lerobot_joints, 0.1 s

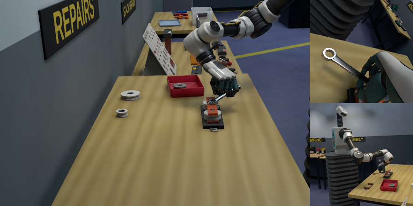R joints -1 49 101 88 -94 -89, 321 -350 44, 3 4 -100, -18 98 4, 3, tips 18 33 106, 18 58 107, 6 45 62, -10 43 56, -22 42 51. Torso joints 441. Base. Camera 1422 557 534, -61 -72 -33, -75 66 -4
{"j1.pos": -1.4, "j2.pos": 48.8, "j3.pos": 101.3, "j4.pos": 88.2, "j5.pos": -94.1, "j6.pos": -88.8, "grip.pos": 4, "thumb_x.pos": 18.2, "thumb_y.pos": 33.0, "thumb_z.pos": 106.4, "index_x.pos": 18.3, "index_y.pos": 58.3, "index_z.pos": 107.4, "middle_x.pos": 6.2, "middle_y.pos": 44.6, "middle_z.pos": 62.4, "ring_x.pos": -10.1, "ring_y.pos": 43.3, "ring_z.pos": 55.6, "little_x.pos": -22.0, "little_y.pos": 41.8, "little_z.pos": 50.6, "t1.pos": 441.1, "forward.pos": 0.0, "left.pos": 0.0, "turn_left.pos": 0.0}

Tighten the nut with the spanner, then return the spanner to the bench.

{"j1.pos": -0.1, "j2.pos": 47.5, "j3.pos": 100.8, "j4.pos": 87.1, "j5.pos": -95.3, "j6.pos": -88.6, "grip.pos": 0, "thumb_x.pos": 18.4, "thumb_y.pos": 42.8, "thumb_z.pos": 101.4, "index_x.pos": 19.9, "index_y.pos": 47.6, "index_z.pos": 101.1, "middle_x.pos": 6.2, "middle_y.pos": 44.7, "middle_z.pos": 62.4, "ring_x.pos": -10.2, "ring_y.pos": 43.6, "ring_z.pos": 55.5, "little_x.pos": -21.2, "little_y.pos": 41.0, "little_z.pos": 51.1, "t1.pos": 441.1, "forward.pos": -0.2, "left.pos": 0.0, "turn_left.pos": 0.0}
